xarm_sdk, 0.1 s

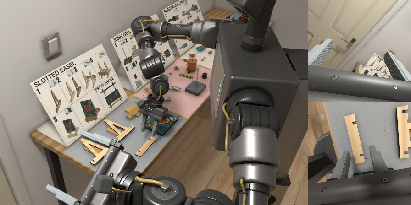R 362 -95 914, 16 31 -94, 90 -44 1, 40. L 463 458 1326, 90 -42 -7, -35 -83 43, 110. Base. Camera 276 853 1791, 6 -79 -61, -100 -9 3
right.set_servo_cartesian([362.5, -95.4, 913.6, 179.6, -20.1, 63.8])
right.set_gripper_position(312)
left.set_servo_cartesian([462.8, 458.4, 1325.6, 99.3, -64.2, 56.7])
left.set_gripper_position(850)
base.move(0.0, 0.0, 0.0)

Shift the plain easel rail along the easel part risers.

right.set_servo_cartesian([356.6, -85.3, 914.3, 179.6, -20.2, 64.4])
left.set_servo_cartesian([462.5, 457.2, 1326.2, 99.3, -64.3, 56.7])
base.move(-0.1, 0.0, 0.0)
